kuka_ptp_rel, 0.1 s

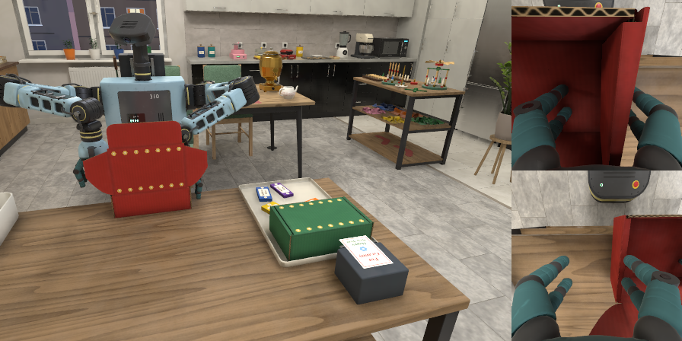R joints 114 43 -110 107 106 -83 -30, 448 -158 902, 0 0 -100, 0 100 0, 74, tips 19 -45 131, 19 45 131, -19 45 131, -19 -45 131. L joints 107 30 -116 102 101 -71 -24, 454 102 817, 0 2 -100, 0 100 2, 76, tips 19 46 131, 19 -46 131, -19 -45 131, -19 46 131. Torso joints 586. Base. Camera 1531 31 1371, -88 27 -40, 28 96 2

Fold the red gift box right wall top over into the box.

R: GRIP(74.1)
L: GRIP(61.4)
L: SET_middle({middle_x 0.0, middle_y -1.0, middle_z -0.1})
